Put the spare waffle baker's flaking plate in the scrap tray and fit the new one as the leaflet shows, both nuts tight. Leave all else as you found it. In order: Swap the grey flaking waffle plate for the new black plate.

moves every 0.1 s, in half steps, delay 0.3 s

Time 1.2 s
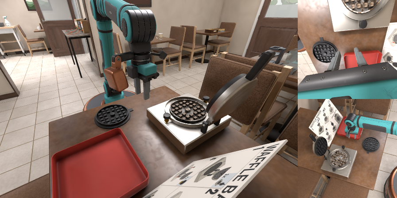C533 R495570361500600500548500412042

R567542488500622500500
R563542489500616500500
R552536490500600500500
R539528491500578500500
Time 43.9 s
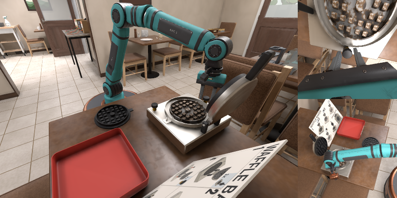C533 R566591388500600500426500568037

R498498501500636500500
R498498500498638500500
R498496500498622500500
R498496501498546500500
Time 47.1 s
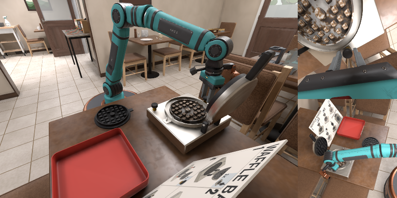C533 R566591388499600500501500600038

hold
R498496501500514500500
hold
hold
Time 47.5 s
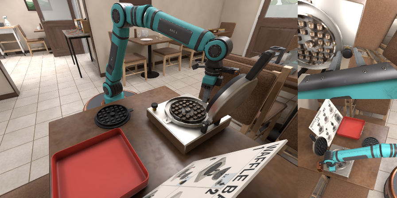C533 R566591388500600500564500577038

R498496500500454500483
R498496500500406500500
R498498500500372500500
R498498501500364498500
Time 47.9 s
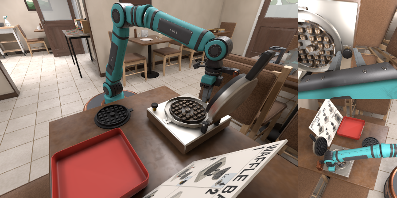C533 R566591388500600500566500575038

R498498501500362498500
R498498501500362500500
R498498501500362500490
R498498501500362500500
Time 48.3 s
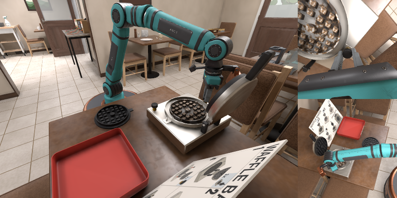C533 R566591388500600500498500600029

R498498501500362500500
R498498501500362500500
R498498501500364500500
R498498501500364500500
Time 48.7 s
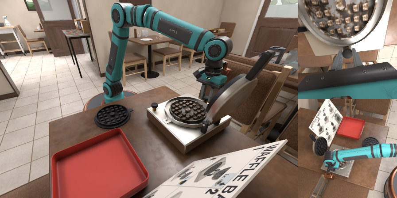C533 R566591388500600500424500565028

R498498501500362500500
R497498503500376500500
R495498503500454500500
R495498503500544500510
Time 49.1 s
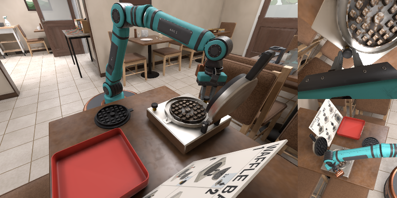C533 R566591388500600500401500488028

R495498503500608500509
R498496501500634500500
R498496500500638500500
R498498500500638500500
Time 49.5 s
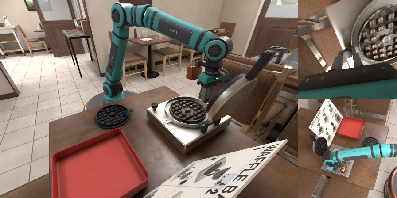C533 R566591388500600500402500480037

R498498501500638500500
R498496501500638498500
R498496501500638498500
R498496500500638498500
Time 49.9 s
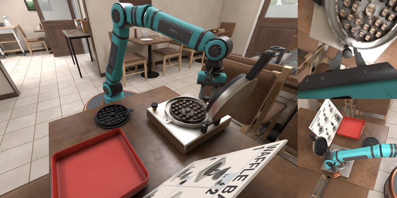C533 R566591388499600500414500550037

R498496500500638500500
R498496500500638500500
R498496501498638500500
R498498501498622500500
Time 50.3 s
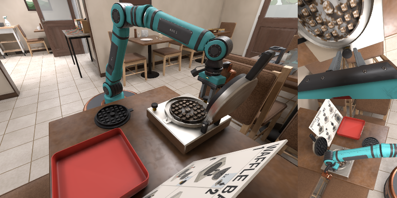C533 R566591388500600501480499598037

R498498501498544500500
R498498501500456500483
R498496501500392500500
R498496501500368500500
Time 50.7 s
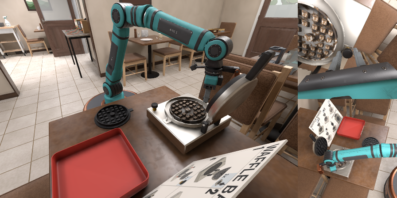C533 R566591388500600500554500584037

R498496501500362500500
R498496501500362500500
R498496501500362500500
R498496501500362500500
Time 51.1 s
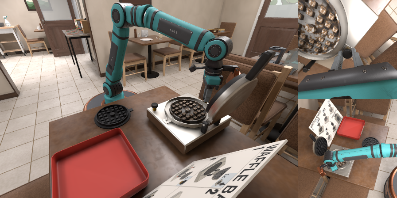C533 R566591388500600500499500600029

R498496501500362500500
R498496501500362500500
R498496501500362500500
R498496501500362500500
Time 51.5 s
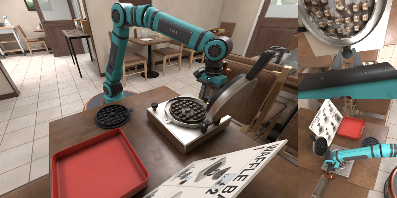C533 R566591388500600500425500566029

R498496501500362500500
R498496501500378500500
R496496501500456500500
R496496501500544500510
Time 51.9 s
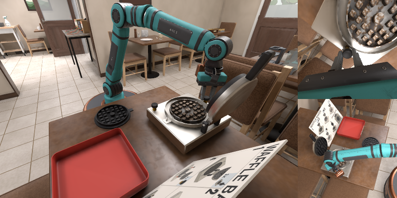C533 R566591388500600500401500488029

R495496503500608500509
R498496501500632500500
R498498501500638500500
R498498500500638500500
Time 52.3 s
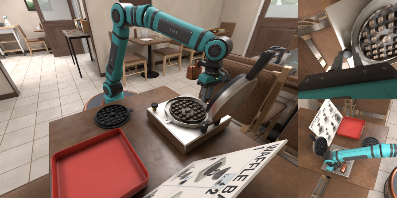C533 R566591388500600500404500471039

R498496501500638498500
R498496501500638498500
R498496501500638498500
R498498500500638500500
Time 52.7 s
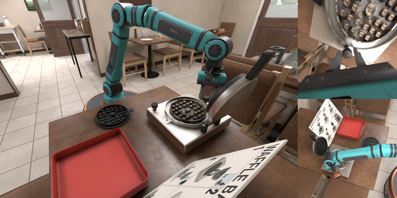C533 R566591388499600500414500551038

R498498500500638500500
R498496500500638500500
R498496501498638500500
R498496501498622500500
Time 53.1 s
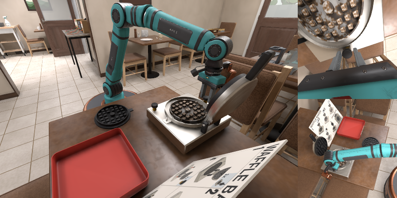C533 R566591388500600500490500600038

R498496501498544500500
R498496501500456500483
R498496501500392500500
R498498501500368500500
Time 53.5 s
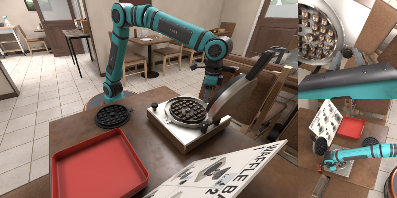C533 R566591388500600500555500584038

R498498501500362500500
R498498501500362500500
R498498501500362500500
R498498501500362500500
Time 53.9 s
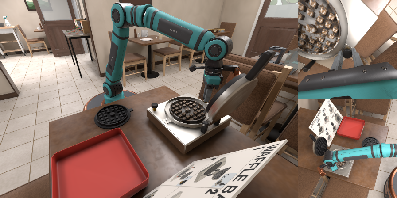C533 R566591388500600500488500599029

R498498501500362500500
R498498501500362500500
R498498501500362500500
R498498501502362500500
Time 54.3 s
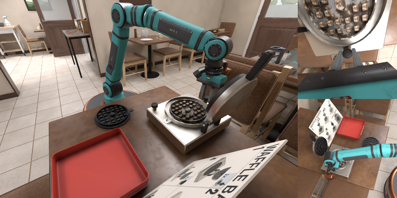C533 R566591388500600500425500566029

R497498503502362500500
R497498503500370500500
R497498503500408500500
hold
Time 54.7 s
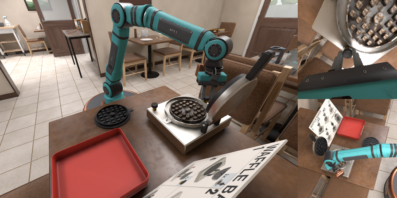C533 R566591387500600500403500478029

hold
hold
hold
R498496501500500500500
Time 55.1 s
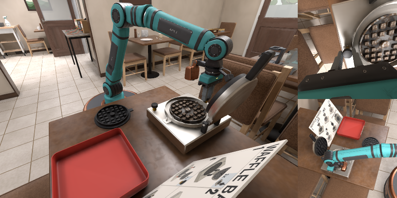C533 R566591387500600500419500441029

hold
hold
hold
R498496501500500500500
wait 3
R498496501500508500510
R498498501502542500509
R495498503502584500500
R496498501500616500500
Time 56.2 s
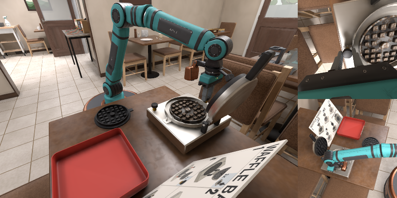C533 R566591387500600500419500441029

R496498501500630500500
R498496501500634500500
R498498500500636500500
R498496500500638500500
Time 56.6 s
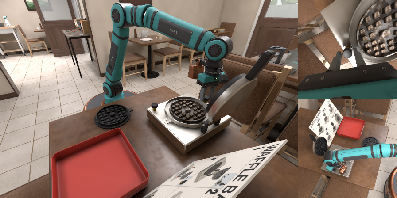C533 R566591388500600500400500497038

R498496501500638500500
R498496501500638500500
R498498501498638500500
R498498500498638500500
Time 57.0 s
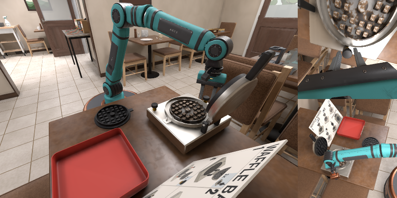C533 R566591388499600500423499564038

R498496501499638498500
R498496501499638498500
R498496501500632500500
R498498501500562500500
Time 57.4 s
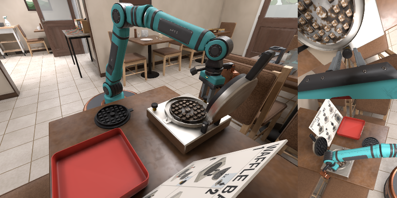C533 R566591388499600500497500600038

R498498500500472500483
R498496501498400500500
R498496501500370500500
R498496501500362500500
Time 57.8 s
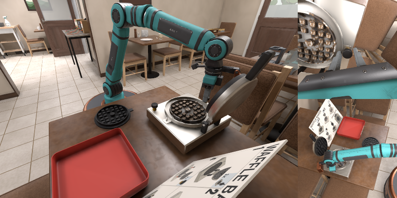C533 R566591388500600500549500587034

R498496501500362500500
R498496501500362500500
R498496501500362500490
R498496501500362500500
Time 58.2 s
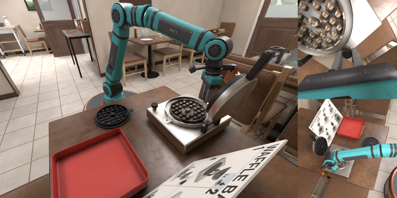C533 R566591388500600500482500598029

R498496501500362500500
R498496501500362500500
R498496501500362500500
R498496501500362500500
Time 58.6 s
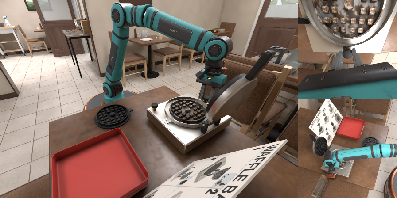C533 R566591388500600500415500552029

R498496501500368500500
R498496501500438500500
R496496501500528500510
R495496503500600500509
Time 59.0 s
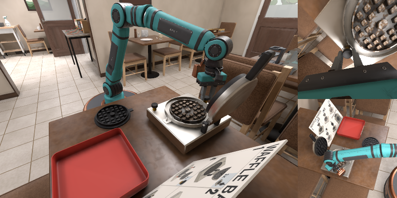C533 R566591388500600500404500472029

R498496501500630500500
R498498501500636500500
R498498500500638498500
R498496500500638498500
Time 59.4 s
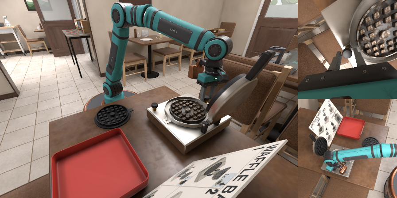C533 R566591388500600500401500486038

R498496500500638498500
R498496501500638500500
R498498501500638500500
R498496501500638500500
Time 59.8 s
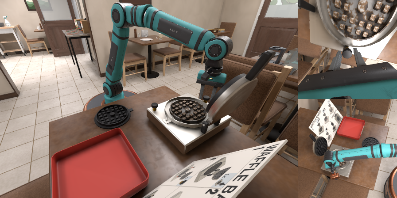C533 R566591388500600500423500564038

R498496501498638500500
R498496501498638500500
R498498501498630500500
R498498500500562498500
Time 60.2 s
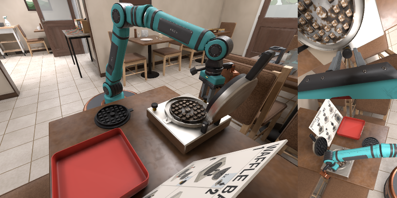C533 R566591388499600500507500600038

R498498500500472498483
R498496501500400500500
R498496501500370500500
R498496501500362500500
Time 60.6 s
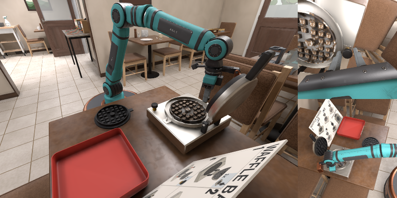C533 R566591388500600500554500584038

R498496501500362500500
R498496501500362500500
R498496501500362500500
R498496501500362500500
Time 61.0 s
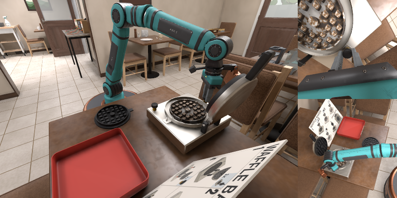C533 R566591388500600500471500596029

R498496501500362500500
R498496501500362500500
R498496501500362500500
R496496501500362500500
